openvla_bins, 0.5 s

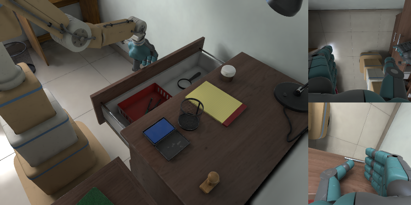R -58 -197 1144, 8 52 85, 49 -76 42, 33, tips 0 -31 180, 43 28 183, 14 28 183, -14 28 183, -43 28 183. L -245 -647 1115, -2 66 75, 65 58 -49, 156, tips 0 97 180, 43 -93 183, 14 -93 183, -14 -93 183, -43 -93 183. Camera 863, 2 -66 -75

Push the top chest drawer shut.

139 138 118 126 129 127 54 128 128 128 128 128 128 128 128 128 128 128 128 128 128 128 127 128 129 128 128 128 255 128 128 128 128 128 128 128 128 128 128 128 128 128 128 128
